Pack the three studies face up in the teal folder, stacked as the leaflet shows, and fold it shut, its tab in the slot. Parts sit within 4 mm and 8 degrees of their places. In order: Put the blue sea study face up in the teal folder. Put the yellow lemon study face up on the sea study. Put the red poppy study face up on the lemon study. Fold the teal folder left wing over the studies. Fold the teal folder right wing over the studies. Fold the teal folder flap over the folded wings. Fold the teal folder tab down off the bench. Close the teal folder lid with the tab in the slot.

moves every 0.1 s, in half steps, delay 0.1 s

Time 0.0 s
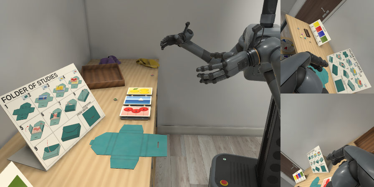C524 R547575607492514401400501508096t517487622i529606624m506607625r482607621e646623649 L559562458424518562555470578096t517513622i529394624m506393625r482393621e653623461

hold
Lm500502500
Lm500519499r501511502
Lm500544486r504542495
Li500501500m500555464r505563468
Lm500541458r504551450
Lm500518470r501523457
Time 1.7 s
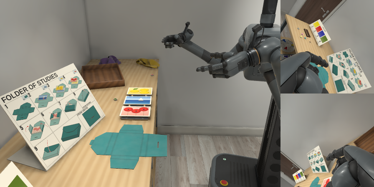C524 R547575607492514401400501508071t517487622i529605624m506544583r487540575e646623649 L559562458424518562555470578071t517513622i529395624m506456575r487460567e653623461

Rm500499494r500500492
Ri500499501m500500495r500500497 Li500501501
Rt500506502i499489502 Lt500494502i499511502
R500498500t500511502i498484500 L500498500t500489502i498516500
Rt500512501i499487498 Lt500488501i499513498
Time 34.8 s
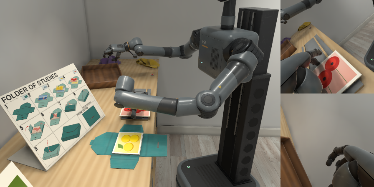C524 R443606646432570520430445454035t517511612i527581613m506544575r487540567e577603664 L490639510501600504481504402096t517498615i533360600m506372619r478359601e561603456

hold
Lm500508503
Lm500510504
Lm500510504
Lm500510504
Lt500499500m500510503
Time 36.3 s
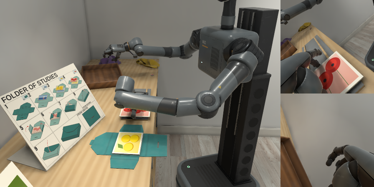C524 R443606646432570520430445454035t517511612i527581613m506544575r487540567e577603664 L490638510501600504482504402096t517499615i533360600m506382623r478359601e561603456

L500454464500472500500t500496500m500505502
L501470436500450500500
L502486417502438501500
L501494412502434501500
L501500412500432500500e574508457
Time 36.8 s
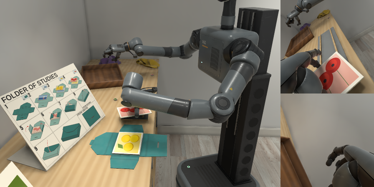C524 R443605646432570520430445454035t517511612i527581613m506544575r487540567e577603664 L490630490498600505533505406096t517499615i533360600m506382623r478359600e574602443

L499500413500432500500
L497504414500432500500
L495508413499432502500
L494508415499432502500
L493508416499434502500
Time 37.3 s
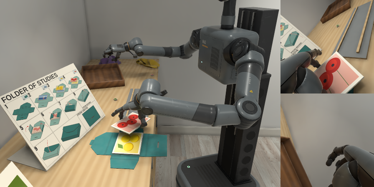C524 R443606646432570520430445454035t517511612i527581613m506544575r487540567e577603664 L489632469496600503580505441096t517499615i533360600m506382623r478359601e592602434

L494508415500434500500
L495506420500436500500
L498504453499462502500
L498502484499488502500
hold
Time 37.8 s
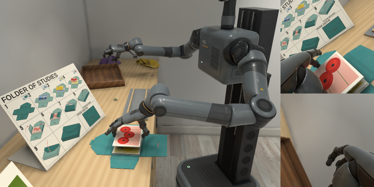C524 R443606646432570520430445454035t517511612i527581613m506544575r487540567e577603664 L487633453495600501598506480096t517499615i533360600m506382623r478359600e598599431

hold
hold
hold
L500522500
L500542500500502500500
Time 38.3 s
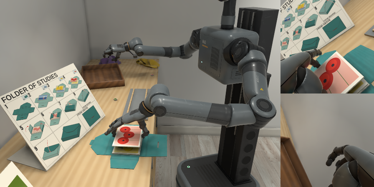C524 R443606646432570520430445454035t517511612i527581613m506544575r487540567e577603664 L487635453495600501598506479096t517499615i533360600m506382623r478359600e598600431

L501538498
L501522498
L502510501
hold
hold
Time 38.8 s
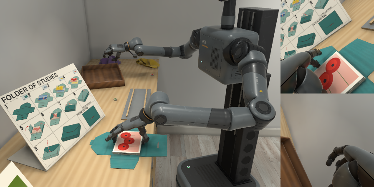C524 R443606646432570520430445454035t517511612i527581613m506544575r487540567e577603664 L487641453495600501598506479096t517499615i533360600m506382623r478359600e599602432

L500502500
Lt501500500m500493498
Lt500499500m500491496
Lt499500500m500490495
Lt500501500m500495498
Lt500501500m500500501
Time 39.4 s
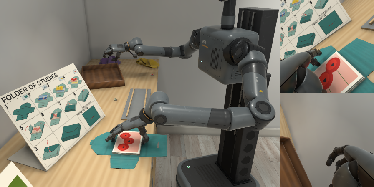C524 R443606646432570520430445454035t517511612i527581613m506544575r487540567e577603664 L487641453495600501598505479096t517499614i533360600m506372620r478359600e599602432

Lt500500501m500503502
Lt500500501m500504502
hold
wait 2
L500466500t500500499
L500430500
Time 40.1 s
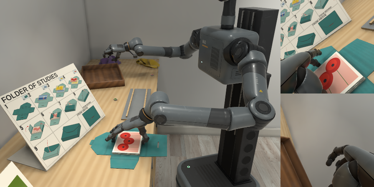C524 R443606646432570520430445454035t517511612i527581613m506544575r487540567e577603664 L487640453495600501598505479096t517499615i533360600m506376622r478359601e599601431

L500412500m500500499
L500420500m500499499
L500452500
L498484499
hold
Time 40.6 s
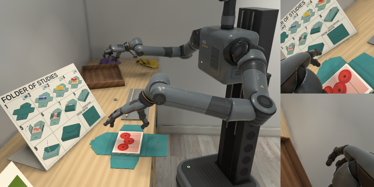C524 R443606646432570520430445454035t517511612i527581613m506544575r487540567e577603664 L487622453495600501597506478096t517499614i533360600m506375621r478359601e597595429

hold
Lt500500504i498518515m500527505r502523515
Lt500503508i496538524m500570485r507573514
Lt501511507i497528519m500575455r508595479
Lt501512501i498515509r505571453
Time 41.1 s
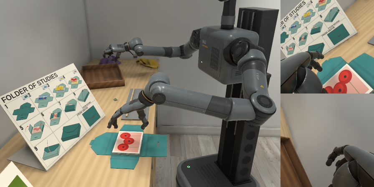C524 R443606646432570520430445454035t517511612i527581613m506544575r487540567e577603664 L487622453495600501598505479080t516503624i530386619m506429617r484411619e597595429

Li499506503m500513473
Li500504501m500502493
Lm500500496r500501493
Lr500499495
hold
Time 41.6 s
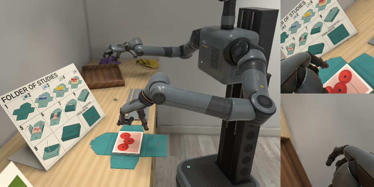C524 R443606646432570520430445454035t517511612i527581613m506544575r487540567e577603664 L487622453495600501598505479069t517513622i529399625m506456576r487461569e597595429

L497494501501500503500t500497501i500501500m500500499
L482464502498504521500t500492502i500506500e505510503
L465436506498508539500t500488502i499509500
L458424509500510548500t500490501i499508499
L456420509499510549500t500490497i500508493
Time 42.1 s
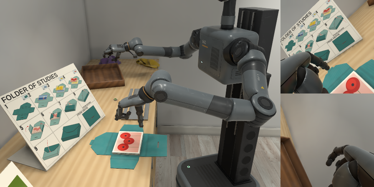C524 R443606646432570520430445454035t517511612i527581613m506544575r487540567e577603664 L481613454475597501594524475054t517503624i528408626m506456575r487460567e598598430

L456422509499508549500t500490492i500509488
L454426508499508549500t500490489i500504493
L454426508499510549500t500496493i500502495
L458428506500508548500t500498499i500502499
L473456504499504531500t500494502i499509497m500500498r500500498
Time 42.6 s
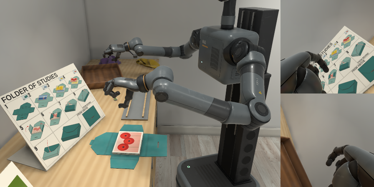C524 R443606646432570520430445454035t517511612i527581613m506544575r487540567e577603664 L468590456435576504571563467036t517490614i527418615m506456575r487460567e594605436

Lt500499500i500501500m500500499r500501500
L500500500501500503500t500495498i500504500m500500499r500500499
Lt500492497i499506499m500500497r500500497
L500500500r500500497
Lt500505499i501494500m500500502r500500502
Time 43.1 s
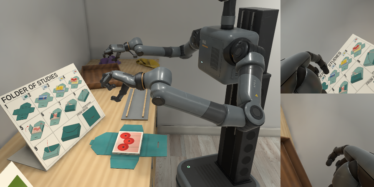C524 R443606646432570520430445454035t517511612i527581613m506544575r487540567e577603664 L465587456428569505564569467024t517482613i526426614m506456572r487460564e593607437

hold
L499500502
hold
hold
hold
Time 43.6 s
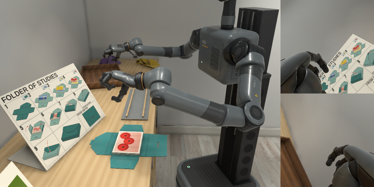C524 R443606646432570520430445454035t517511612i527581613m506544575r487540567e577603664 L465587456428569505564569467035t517489613i527419614m506456575r487460567e593606437

R499500497
R497504483497500498500
R494510458490498493500
R491514427483494489500
R488518399478492483500e460502488
R490520374477492477500e449498486
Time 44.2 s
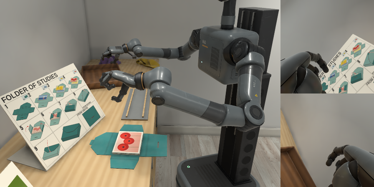C524 R440610627439579507426447459035t517511612i527581613m506544575r487540567e571605662 L465587456428569505564569467035t517489613i527419614m506456575r487460567e593606437

R499520353474490474500e441500480
R508518335472488470500e433498475
R521514327477490466500e426490470
R535512327481492464500e424484467
R548510333485494464500e425478465
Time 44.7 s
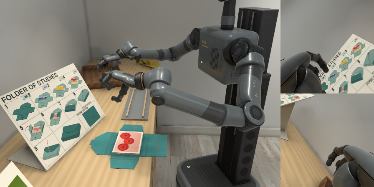C524 R445615585463592486416460462035t517511612i527581613m506544575r487540567e552604654 L465587456428569505564569467035t517489613i527419614m506456575r487460567e593606437

R558510347493496464500e424470462
R564510367500498467500e429464463
R566510388504502472500e435460464
R565510411509506475500e441456466
R560508434513510480500e448456466
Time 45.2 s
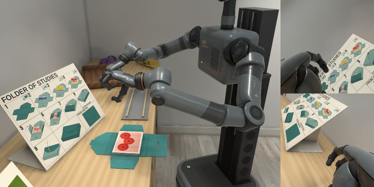C524 R463618551491599487408487464035t517511612i527581613m506544575r487540567e533594644 L465587456428569505564569467035t517489613i527419614m506456575r487460567e593607437

R552508453513510484500e458458470
R543508468512510489500e466462475
R532506480512510493500e473466480
R524504489509508497500e481474485
R515502495508504498500e488482490
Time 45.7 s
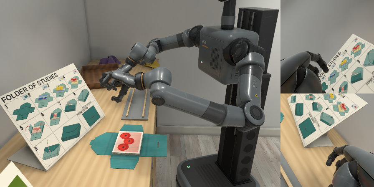C524 R474620543500600498404499472035t517511612i527581613m506544575r487540567e524584638 L465587456428569505564569467035t517489613i527419614m506456575r487460567e593607437

Re494492494
R503500499
hold
R500500500500502500500
hold
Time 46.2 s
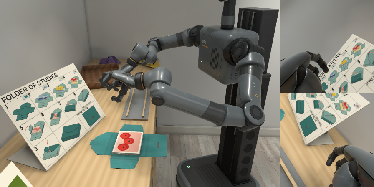C524 R474621543500600500404500474035t517511612i527581613m506544575r487540567e523584637 L465587456428569505564569467035t517489613i527419614m506456575r487460567e593606437

R500500500500500500500 B501500503
B503500513
B505500529
R501500496 L501502496 B508500546
B511501558
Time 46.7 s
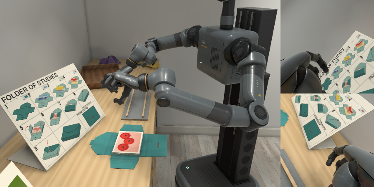C524 R474621531500600500406500466035t517511612i527581613m506544575r487540567e515584629 L471587445428569499567569472035t517489613i527419614m506456575r487460567e600606434

B512501566
R499500497 L501500498 B513501569
B513501569
B513501566
B512501559
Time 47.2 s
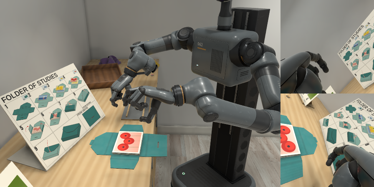C524 R477621492500600500418500443035t517511612i527581613m506544575r487540567e492584597 L497587408431569481572569490035t517489613i527419614m506456575r487460567e624606431

B510501549
R499500502 B507500535
L499498504 B504500520
R498498506
L497498505
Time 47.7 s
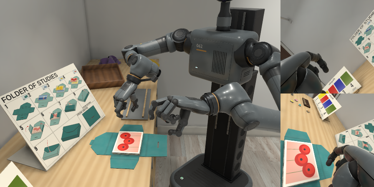C524 R482621475500600500425500434035t517511612i527581613m506544575r487540567e485584581 L512587393433569473572569499035t517489613i527419614m506456575r487460567e635607432

hold
hold
hold
hold
L499498502
L496494507498502503500
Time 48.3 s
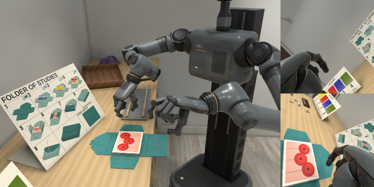C524 R482620475500600500425500434035t517511612i527581613m506544575r487540567e485584581 L511587394433569473572569498035t517489613i527419614m506456575r487460567e635606432

L488488514497506508500e496500499
L482482520498508511500e492498497
L476474525496510514500e489500498
L473468530493512517500e484502499
L470464531494510520500e483502501
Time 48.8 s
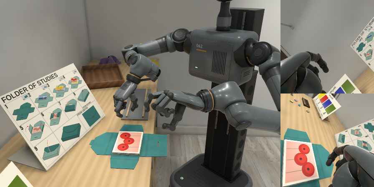C524 R482621475500600500425500434035t517511612i527581613m506544575r487540567e485584581 L507582399425562476565575491035t517489613i527419614m506456575r487460567e632606431

L469462530495508523500e481500500
L465458527495508526500e477500499
L465462520498504525500e474502500
L465466513501498524500e474502500
L463476505501492520500e473502501
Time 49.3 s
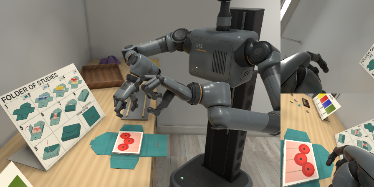C524 R482621475500600500425500434035t517511612i527581613m506544575r487540567e485584581 L496570406412542478545588486035t517489613i527419614m506456575r487460567e626606431

L462490496503486514500e470502502
L460508488507484507500
L456528483508482498500e468498501
L453550484509480487500e469494499
L456574488508480474500e471494500
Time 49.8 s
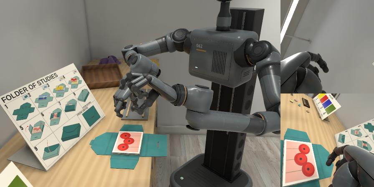C524 R482620475500600500425500434035t517511612i527581613m506544575r487540567e485584581 L486572403414540469543590496035t517489613i527419614m506456575r487460567e618605431

L458600499507482464500e471494500
L462616511505486456500e471494500
L471628519507492449500e470492502
L483628518515490445500e467490502
L501606506529480449500e465490503
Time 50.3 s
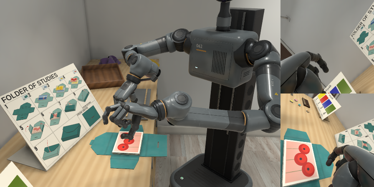C524 R482620475500600500425500434035t517511612i527581613m506544575r487540567e485583581 L476608405445575464577562511035t517489613i527419614m506456575r487460567e609604432

L514580497540470457500
L520560499543466464500
L524550504539468466500
L526544515534472467500
L527536520530476469500
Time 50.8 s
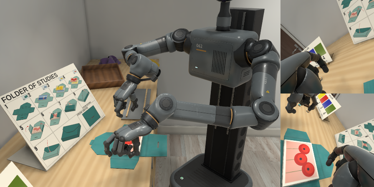C524 R482620475500600500425500434035t517511612i527581613m506544575r487540567e485584581 L482625406480597485584525547035t517489613i527419614m506456575r487460567e600602434

L526530522526482472500
L523522523521484475500
L522518522517488478500
L517512518512492482500
L512506515509494487500
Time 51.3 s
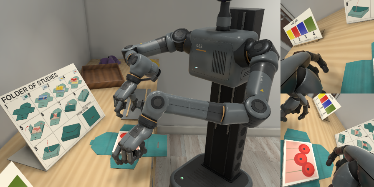C524 R482620475500600500425500434035t517511612i527581613m506544575r487540567e485584581 L490633413505600504578494562035t517489613i527419614m506456575r487460567e595600435

L509504508
L503502502502498497500
L501500498
L500498500500500500500
hold
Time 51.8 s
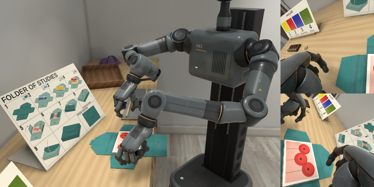C524 R482620475500600500425500434035t517511612i527581613m506544575r487540567e485584581 L491633415510599508576488563035t517489613i527419614m506456575r487460567e594600436

Rr500495498
hold
Rr500495499
Rr500497502
hold
